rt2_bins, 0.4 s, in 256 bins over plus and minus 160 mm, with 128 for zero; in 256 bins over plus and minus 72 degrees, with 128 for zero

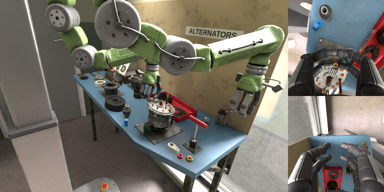R 526 -375 196, 0 0 -100, -100 1 0, 24, tips 19 -20 146, 18 20 147, -18 20 146, -18 -20 147. L 361 -22 133, 0 1 -100, 95 30 0, 0, tips 18 8 130, 18 -5 130, -18 -13 130, -18 12 130. Base. Camera -97 -591 500, 54 72 -43, 81 -58 4

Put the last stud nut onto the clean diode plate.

0 128 128 128 128 128 128 205 128 128 128 128 128 128 128 128 128 128 128 128 130 128 128 128 128 116 255 128 128 128 128 128 128 128 128 128 128 128 128 128 128 128
